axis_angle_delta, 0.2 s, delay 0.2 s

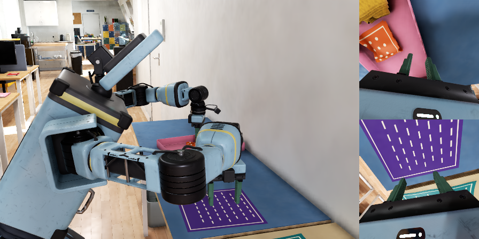R 474 -267 78, -1 -1 -100, 100 -7 -1, 70. L 557 296 86, 0 0 -100, -42 -91 -1, 34. Base. Camera 129 -1171 589, 22 94 -26, 97 -23 -1

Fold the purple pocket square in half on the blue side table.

right position: 0.0 0.0 0.0
left position: -2.1 -11.6 -0.3; rotation: -0.02 0.01 -1.00 22.0
